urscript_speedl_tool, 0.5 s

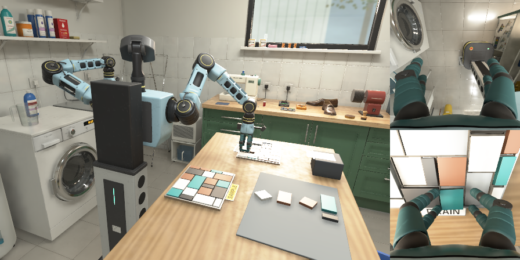R 280 493 1192, 0 100 0, -35 0 -94, 53, tips 19 -34 131, 19 35 131, -19 35 131, -19 -35 131. L -506 322 1475, -1 100 0, 94 1 -35, 112, tips 19 66 131, 19 -66 131, -19 -66 131, -19 66 131. Base. Camera 522, 1 32 95, 100 -3 0

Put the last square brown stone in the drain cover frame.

speedl(in_tool([-0.065, 0.027, -0.031, 0.00, 0.00, 0.00]), a=5) # right
rq_move(133) # right
set_thumb([0.000, 0.000, 0.000]) # right
set_index([0.000, 0.000, 0.000]) # right
set_middle([0.000, 0.000, 0.000]) # right
set_ring([0.000, 0.000, 0.000]) # right
speedl(in_tool([0.000, 0.000, 0.000, 0.00, 0.00, 0.00]), a=5) # left
rq_move(0) # left
set_thumb([0.000, 0.000, 0.000]) # left
set_index([0.000, 0.000, 0.000]) # left
set_middle([0.000, 0.000, 0.000]) # left
set_ring([0.000, 0.000, 0.000]) # left
set_base([0.000, 0.000, 0.000])
